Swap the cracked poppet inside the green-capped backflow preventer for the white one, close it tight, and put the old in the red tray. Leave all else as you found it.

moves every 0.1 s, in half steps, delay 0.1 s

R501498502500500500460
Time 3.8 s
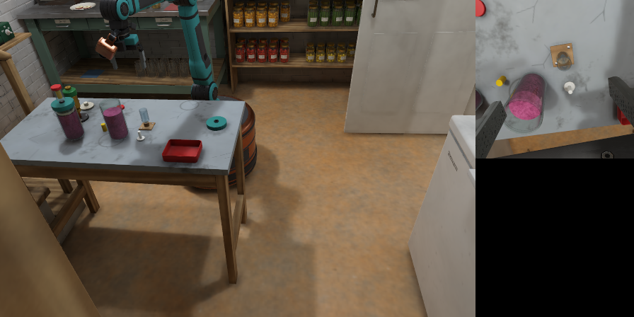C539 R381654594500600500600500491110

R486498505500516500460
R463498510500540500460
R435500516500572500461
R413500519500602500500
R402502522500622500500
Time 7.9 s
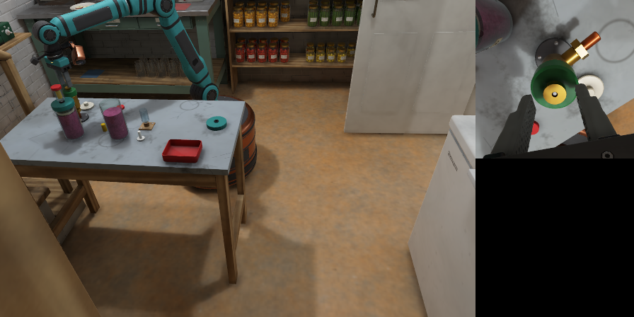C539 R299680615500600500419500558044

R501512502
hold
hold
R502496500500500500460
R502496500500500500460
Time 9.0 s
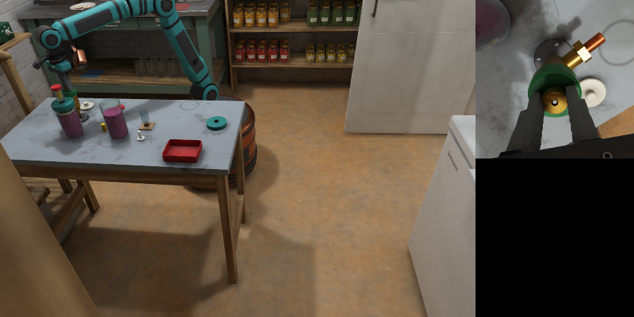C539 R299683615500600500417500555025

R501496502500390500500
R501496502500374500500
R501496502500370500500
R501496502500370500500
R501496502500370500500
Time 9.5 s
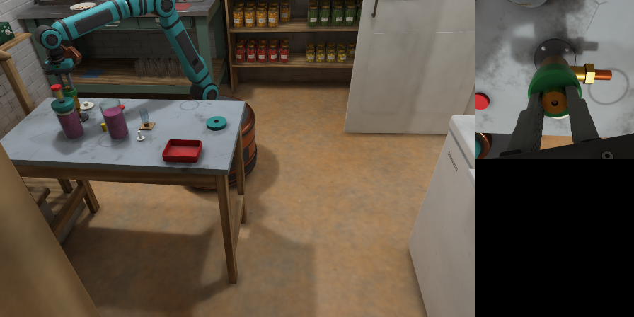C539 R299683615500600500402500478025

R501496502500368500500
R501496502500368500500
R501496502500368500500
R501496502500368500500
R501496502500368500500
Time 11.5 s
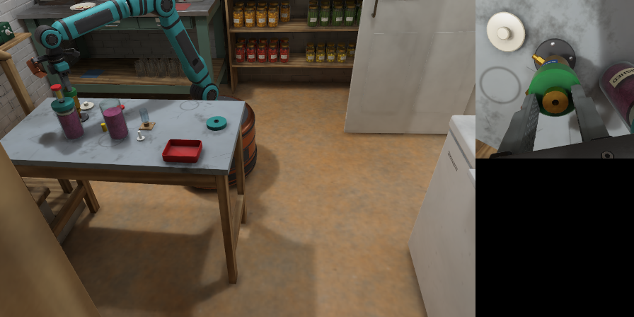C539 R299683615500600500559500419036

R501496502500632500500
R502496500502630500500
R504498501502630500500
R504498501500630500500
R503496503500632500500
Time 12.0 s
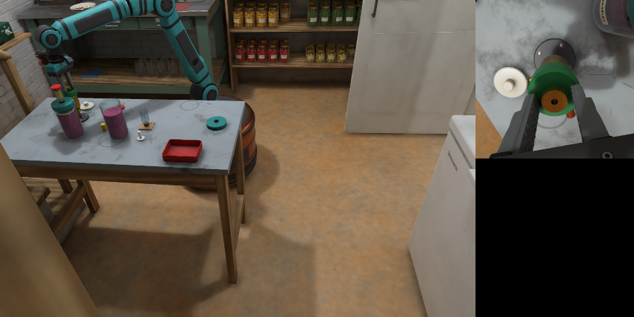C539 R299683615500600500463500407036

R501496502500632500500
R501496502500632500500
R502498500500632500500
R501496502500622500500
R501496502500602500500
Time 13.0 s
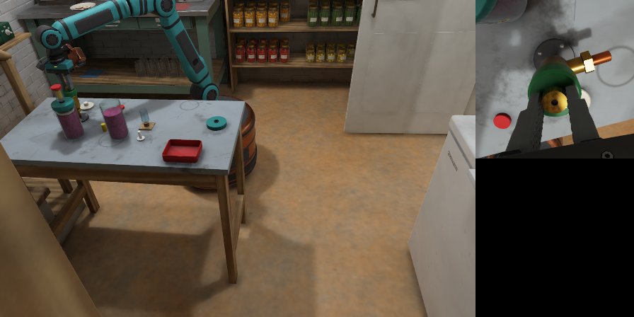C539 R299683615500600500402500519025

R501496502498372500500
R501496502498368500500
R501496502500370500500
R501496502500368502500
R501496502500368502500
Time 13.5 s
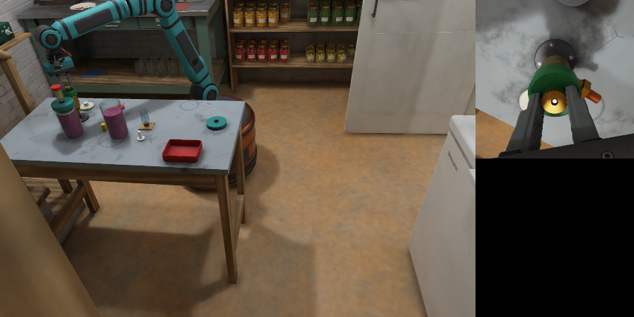C539 R299683615501600500427501432025

R501496502500368502500
R501496502500370500500
R501496502500370500500
R501496502498368500500
R501496502498368500500
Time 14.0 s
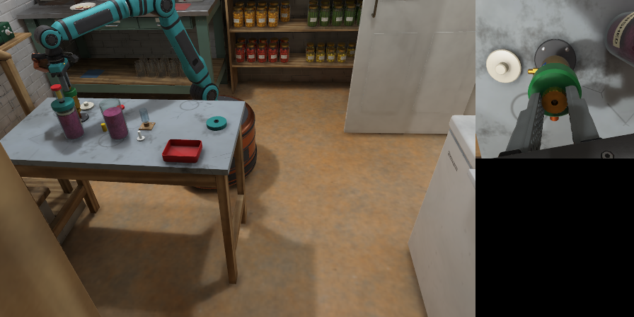C539 R299683615500600501518501402025

R501496502498368500500
R501496502498370500500
R501496502498382500500
R501496502498404500500
R501496502500436500500
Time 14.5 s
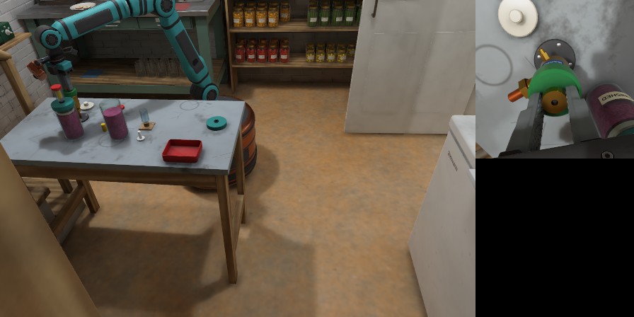C539 R299683615500600500592500462025

R501496502500466500500
hold
hold
hold
R501496502500524500511
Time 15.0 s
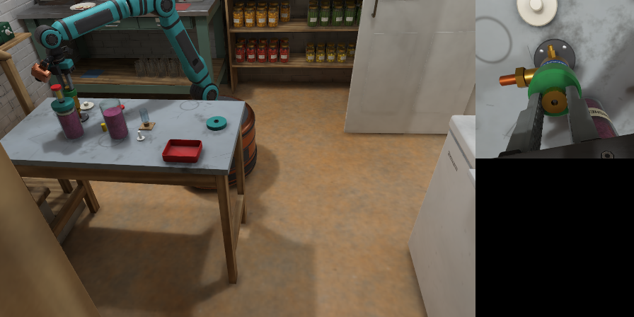C539 R299683615500600500600500491025

R501496502500552500500
R501498502500586500500
R501498502500610500500
R501498502500626500500
R501496502500630502500
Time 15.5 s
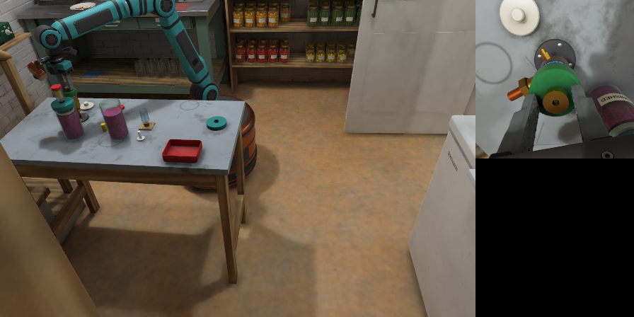C539 R299683615500600500586500449036

R504496501500632502500
R504496501500632500500
R502496500500632500500
R501498502502630500500
R501498502502630500500
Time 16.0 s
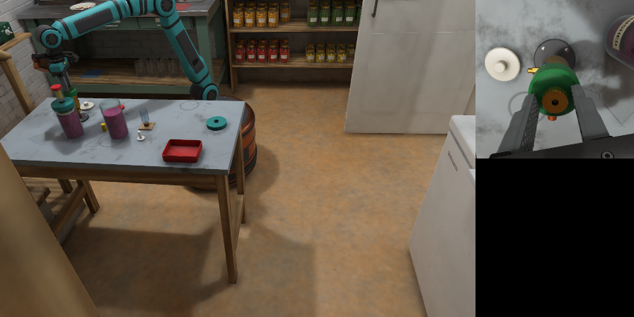C539 R299683615500600500502500400036

R503498503500630500500
R501496502500632500500
R501496502500632500500
R502496500500632500500
R502498500500630500500
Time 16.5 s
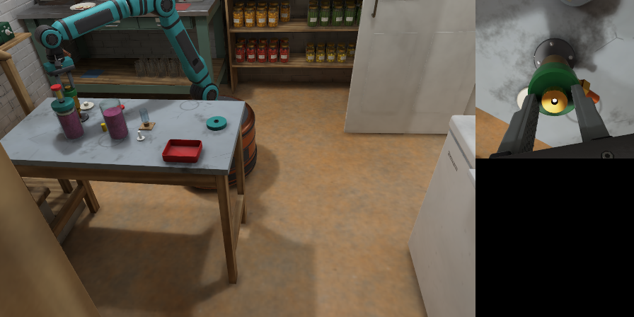C539 R299683615500600500416500445036

R502496500500622500500
R501496502500604500500
R501496502500566500483
R503498503500512500500
R503498503500458500500
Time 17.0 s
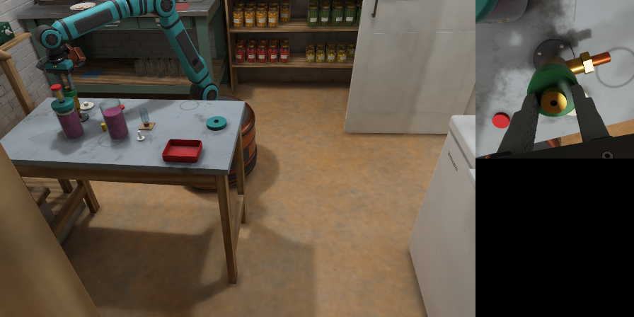C539 R299683615500600500404500527033

R501498502500412500500
R501498502500386500500
R501498502500372500500
R501498502500370500500
R501498502500368500500
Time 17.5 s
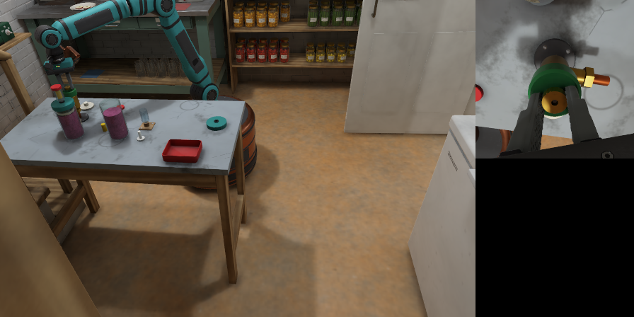C539 R299683615500600500406500467025

R501498502500368500500
R501498502500368500500
R501498502500370500500
R501496502500370500500
R501496502500368502500
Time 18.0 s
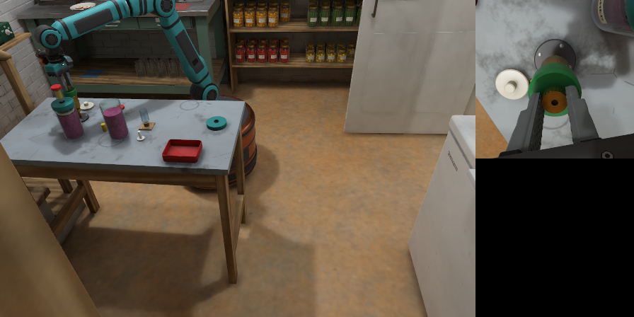C539 R299683615500600500478500402025

R501496502500368502500
R501498502498368501500
R501498502498368500500
R501498502500370500500
R501496502500382500500
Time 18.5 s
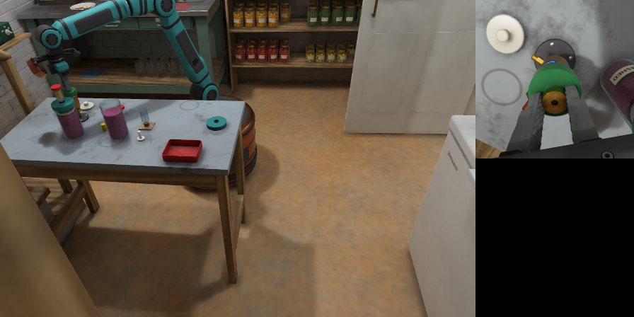C539 R299683615500600500572500430025

R501498502500404500500
R501498502500450500500
R501498502500504500511
R501498502500558500500
R501496502500598500500
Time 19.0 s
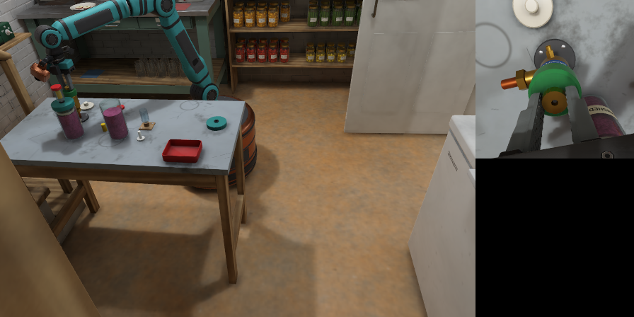C539 R299683615500600500598500481033

R501496502500620500500
R502496500500628500500
R502496500500630502500
R502496500500632502500
R503496503500632500500
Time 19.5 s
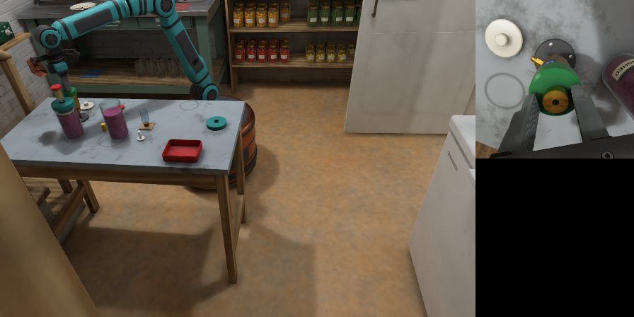C539 R299683615500600500549500413036

R503498503500632500500
R501498502502632500500
R502496500502632500500
R502496500500630500500
R501496502500630500500
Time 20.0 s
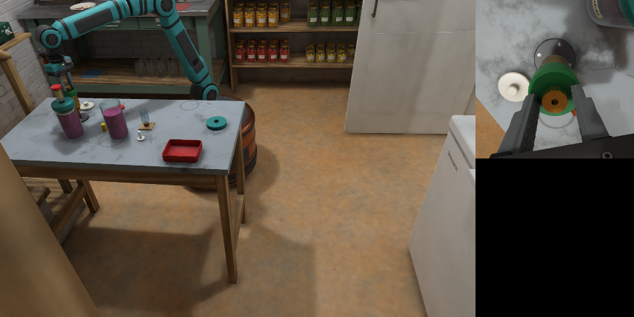C539 R299683615500600500451500413036

R501496502500630500500
R501498502500632500500
R502498500500630500500
R503498503500612500500
R503496503500586500483
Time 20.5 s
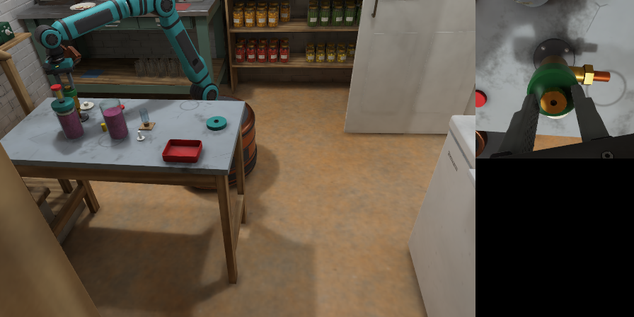C539 R299683615500600500400500494036

R503496503500532500500
R501496502500480500500
R501496502500428500500
R501496502500394500500
R501496502500376500500
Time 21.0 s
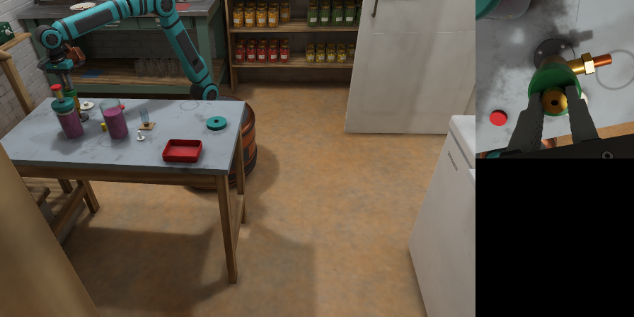C539 R299683615500600500401500512025

R501496502500370500500
R501496502500368500500
R501496502500368500500
R501496502500370500500
R501496502500370500500
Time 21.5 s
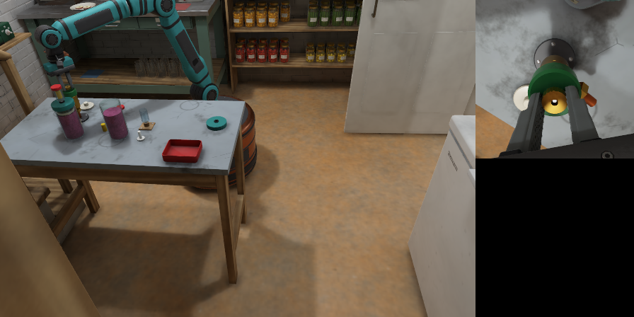C539 R299683615500600500436500424025

R501496502500368500500
R501496502500368500500
R501496502500368500500
R501496502500370500500
R501496502500368500500
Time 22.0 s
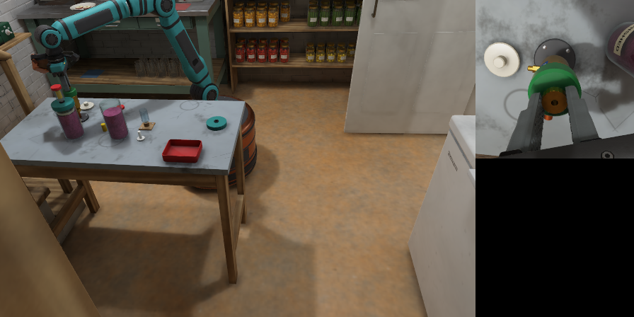C539 R299683615500600500531500405025

R501496502500368500500
R501496502500374500500
R501496502500396500500
R501496502500422500500
R501496502500456500500
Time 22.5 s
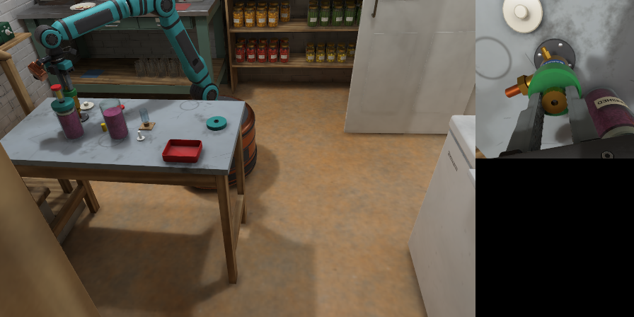C539 R299683615500600500596500471025

R501496502500480500500
hold
hold
hold
R501496502500524500511
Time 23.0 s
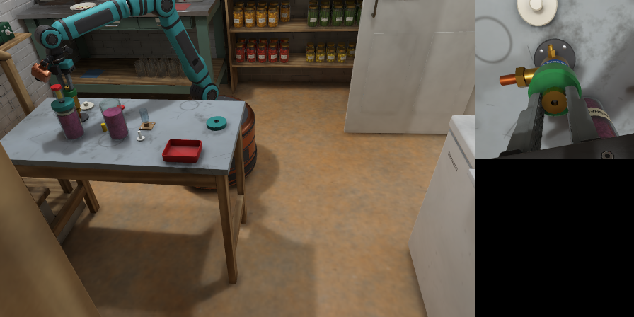C539 R299683615500600500600500491025

R501496502500552500500
R501496502500586500500
R501498502500610500500
R501498502500626500500
R501496502500630500500
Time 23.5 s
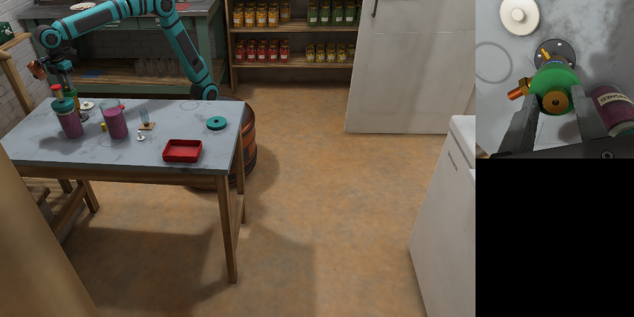C539 R299682615500600500586500449036

R503496503500632500500
R504496501500632500500
R502496500502632500500
R502498500502630500500
R501498502502630500500
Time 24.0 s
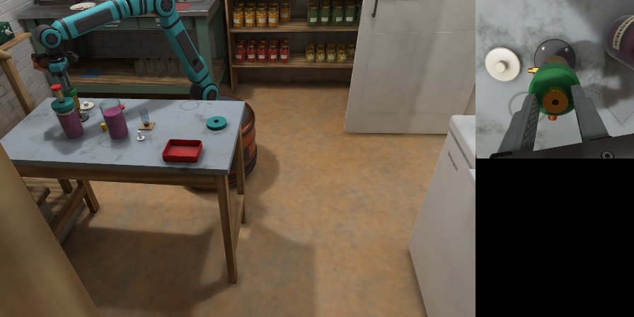C539 R299682615500600500502500400036

R503496503500630500500
R501496502500632500500
R502496500500632500500
R502498500502632500500
R502498500502630500500
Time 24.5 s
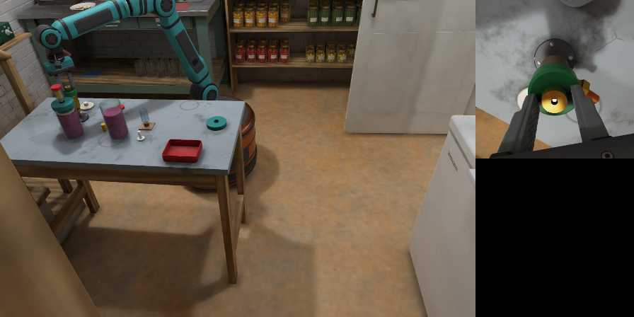C539 R299682615500600500416500445036

R501496502500622500500
R501496502500604500500
R503496503500566500483
R503498503500512500500
R501498502500458500500
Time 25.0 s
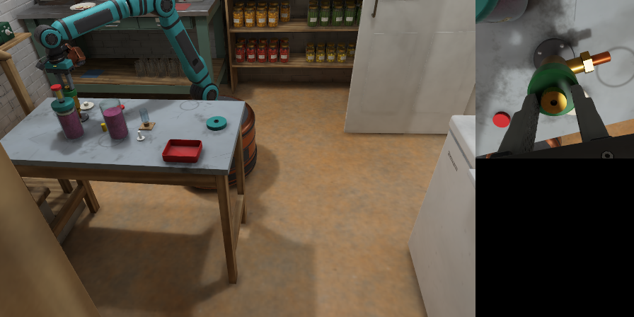C539 R299682615500600500404500527030

R501498502500412500500
R501498502500384500500
R501498502500372500500
R501498502500370500500
R501498502500370500500
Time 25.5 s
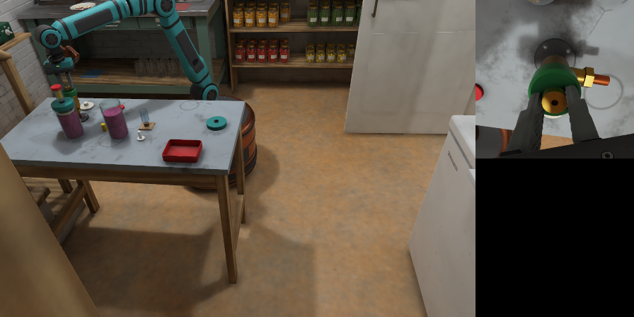C539 R299682615500600500406500466025

R501498502500368500500
R501498502500368500500
R501498502500368500500
R501498502500368500500
R501498502500368500500
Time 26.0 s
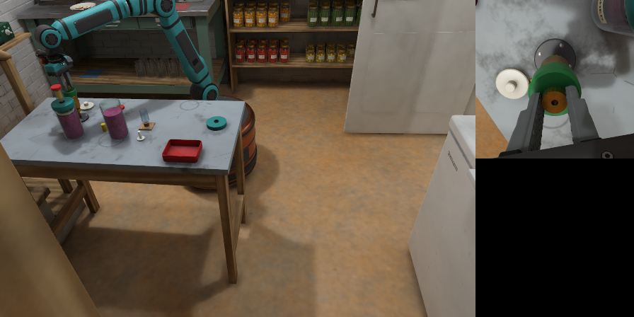C539 R299682615500600500479500402025

R501498502500370500500
R501498502498370500500
R501498502498370500500
R501498502498368500500
R501498502500382500500
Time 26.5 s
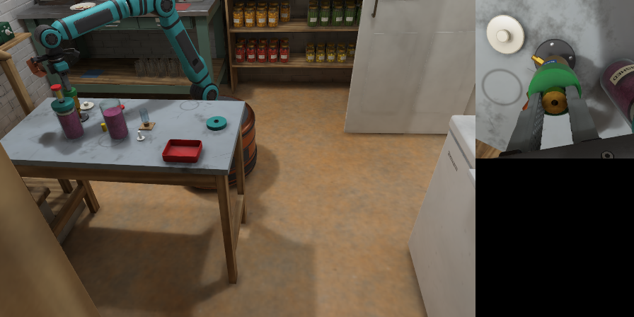C539 R299682615500600500571500430025

R501498502500404500500
R501498502500450500500
R501498502500504500511
R501498502500558500500
R501498502500598500500
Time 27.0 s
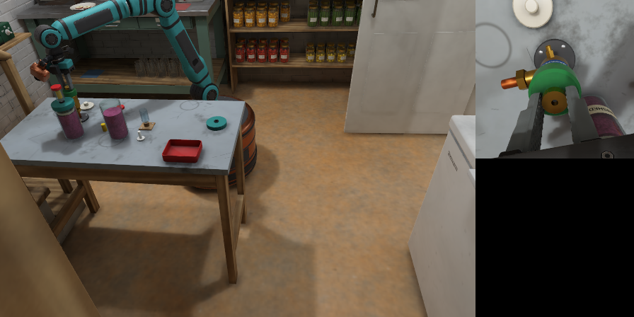C539 R299682615500600500598500481028

R501496502500620502500
R501496502500628502500
R502496500500630502500
R504496501500632500500
R504496501500632500500
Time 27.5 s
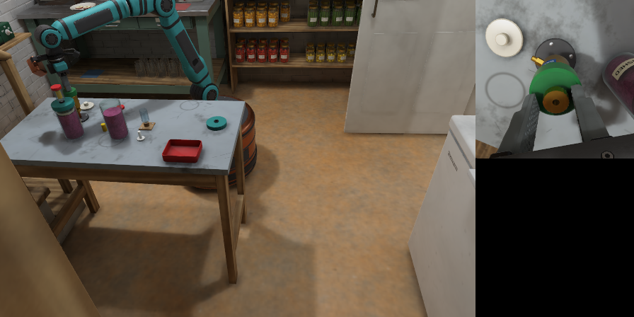C539 R299682615500600500549500413036

R501496502500632500500
R501496502500632500500
R501498502500632500500
R502498500500630500500
R502496500500630500500
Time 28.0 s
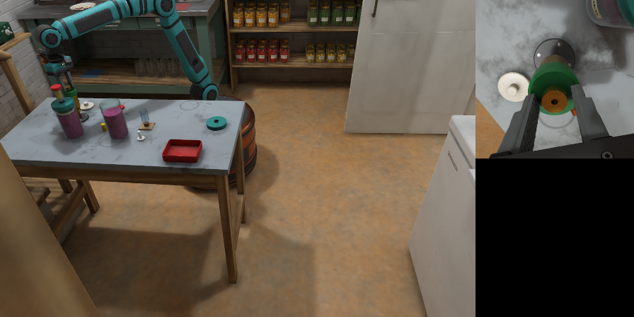C539 R299682615500600500451500413036

R502496500500630500500
R503496503500632498500
R503498503500630498500
R501498502500612498500
R501498502500586500483
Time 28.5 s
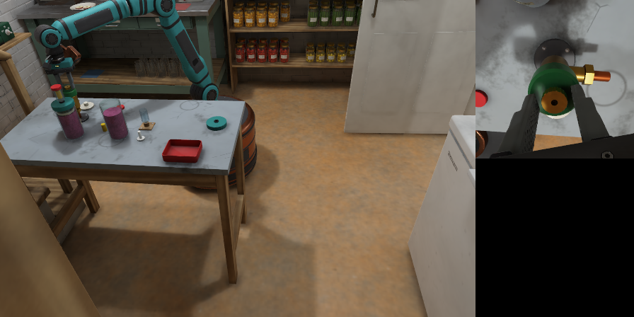C539 R299682615500600500400500494036

R501496502500532500500
R501496502500480500500
R501496502500428500500
R501496502500394500500
R501496502500374500500
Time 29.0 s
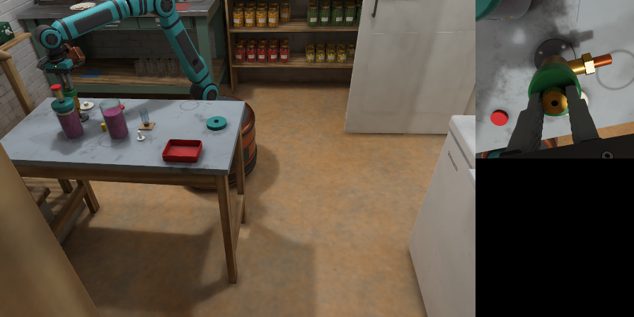C539 R299682615500600500401500512025

R501496502500368500500
R501496502500368502500
R501496502500368502500
R501496502500370500500
R501496502500370500500
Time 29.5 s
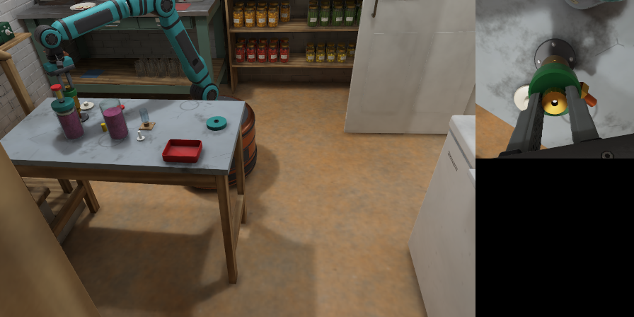C539 R299682615500600500436500424025

R501496502498370500500
R501496502498368501500
R501496502498368501500
R501496502500368502500
R501496502500368500500
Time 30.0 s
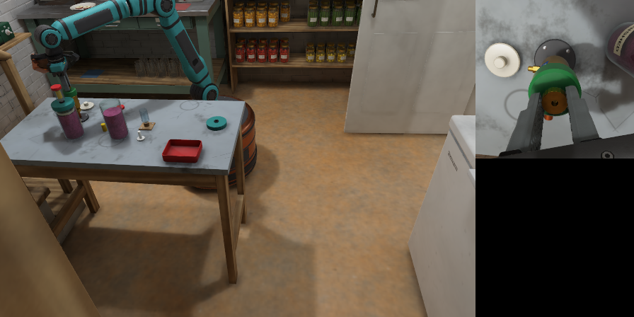C539 R299682615500600500530500405025

R501496502500368500500
R501496502500376500500
R501496502498396500500
R501496502498422500500
R501496502500454500500
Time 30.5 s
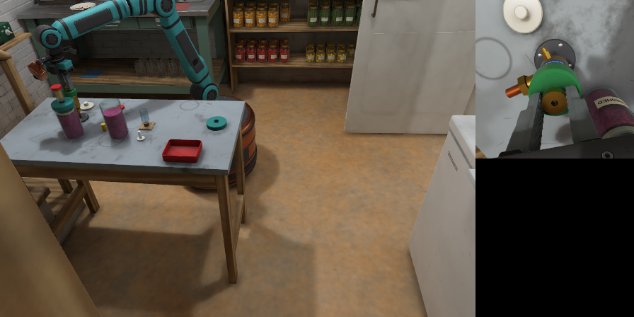C539 R299682615500600500595500470025

hold
hold
hold
R501496502500524500511
R501496502500550500500
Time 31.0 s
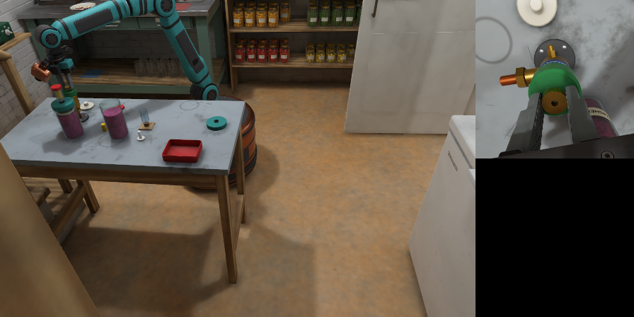C539 R299682615500600500600500490025

R501496502500586500500
R502496500500610500500
R502496500500624502500
R502498500500630502500
R503498503500632500500
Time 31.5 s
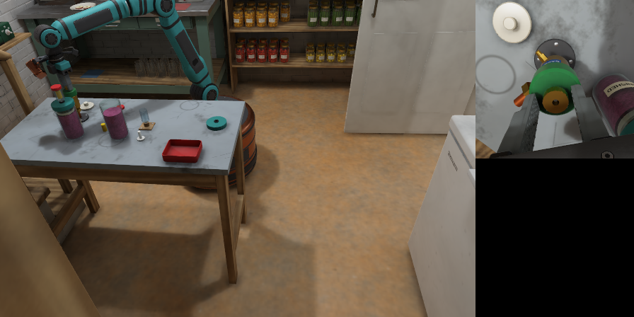C539 R299682615500600500574500433036

R503496503500632500500
R501496502500630500500
R501496502502630500500
R502498500502632500500
R502498500500632500500
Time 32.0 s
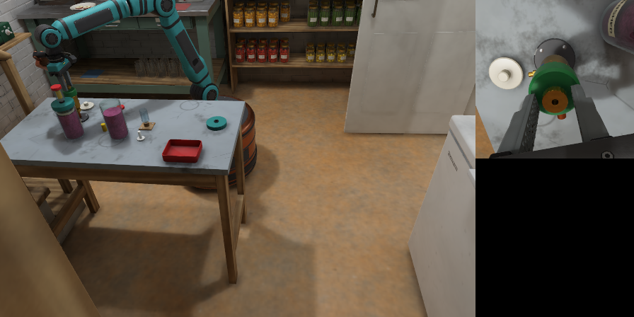C539 R299682615500600500482500402036

R502496500500632500500
R501496502500630500500
R501496502500630500500
R501498502500630500500
R503496503500624500500
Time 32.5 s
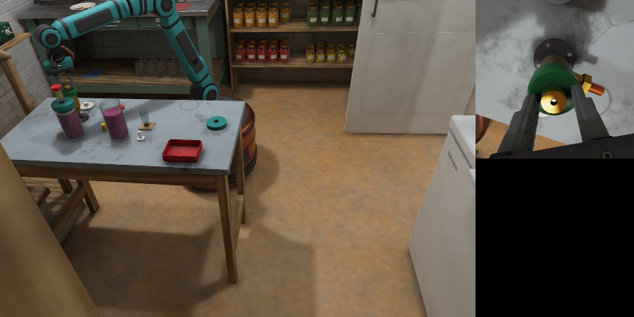C539 R299682615500600500407500463036

R503496503500604500500
R502496500500566500483
R502498500500512500500
R502498500500458500500
R501498502500412500500
